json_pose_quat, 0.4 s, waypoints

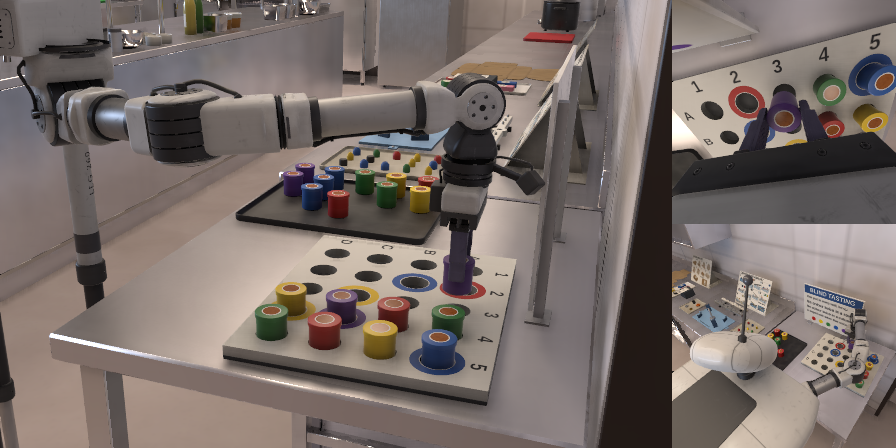R 885 -57 88, -1 0 -100, 2 -100 0, 42. Base. Camera 1018 -999 487, -29 89 -34, 95 32 2
{"arm": {"position": [0.885, -0.057, 0.088], "rotation": [0.002, -1.000, -0.012, 0.004], "gripper": 0.042}, "base": [0.000, 0.000, 0.000]}

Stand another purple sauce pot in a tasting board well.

{"arm": {"position": [0.887, -0.057, 0.073], "rotation": [0.001, -1.000, -0.012, 0.003], "gripper": 0.032}}
